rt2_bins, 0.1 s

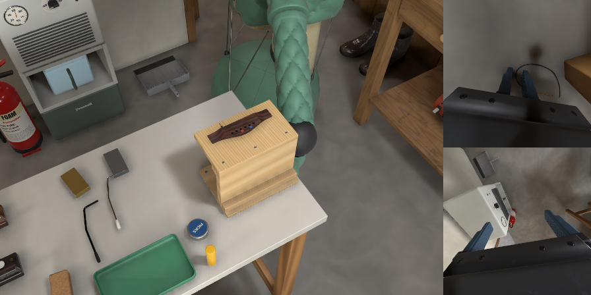R 767 2 1139, 0 0 -100, 0 100 0, 110. L 327 661 12, 0 0 -100, 90 -43 0, 20. Camera 726 1457 1867, -18 -55 -81, -93 36 -3

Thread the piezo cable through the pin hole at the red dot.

0 128 128 128 128 128 128 0 128 129 128 128 128 128 255
